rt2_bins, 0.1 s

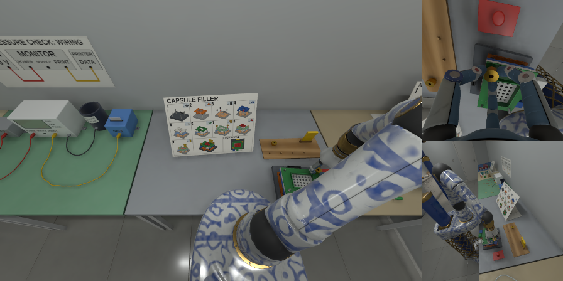R 309 -306 103, 0 0 -100, -94 34 0, 21, tips 0 -21 146, 14 9 146, -16 9 147. Base. Head 0 55. Camera 12 151 751, 57 0 -82, 0 -100 0

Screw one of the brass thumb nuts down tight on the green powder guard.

0 128 128 128 128 128 130 241 128 125 129 132 130 130 124 130 130 128 128 128 128 128
